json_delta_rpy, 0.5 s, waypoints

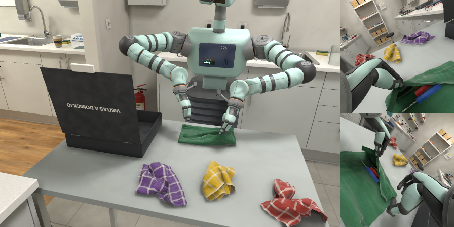R 481 -98 83, 3 7 -100, 94 35 5, 16, tips 14 18 90, 14 58 91, 5 36 62. L 535 55 66, 5 -36 -93, -99 -13 0, 0, tips 8 -35 105, 14 -42 105, 5 -38 53. Base. Camera 1502 36 598, -88 -18 -43, -20 98 1

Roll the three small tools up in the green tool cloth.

{"right": {"position": {"x": 3.8, "y": 33.8, "z": -10.4}, "rotation": {"roll": 2.0, "pitch": 2.1, "yaw": -3.0}, "grip": 0.15, "thumb": {"thumb_x": 0.2, "thumb_y": 3.4, "thumb_z": -0.4}, "index": {"index_x": 0.2, "index_y": -3.1, "index_z": -0.6}, "middle": {"middle_x": -0.1, "middle_y": -0.6, "middle_z": -0.6}}, "left": {"position": {"x": 25.1, "y": 0.6, "z": -3.4}, "rotation": {"roll": -8.3, "pitch": 7.0, "yaw": -0.3}, "thumb": {"thumb_x": 6.0, "thumb_y": -14.6, "thumb_z": -6.0}, "index": {"index_x": 3.2, "index_y": 14.2, "index_z": -6.4}, "middle": {"middle_x": 0.0, "middle_y": 0.0, "middle_z": -0.1}}, "base": {"forward": -0.2, "left": 0.1, "turn_left": 0.0}}
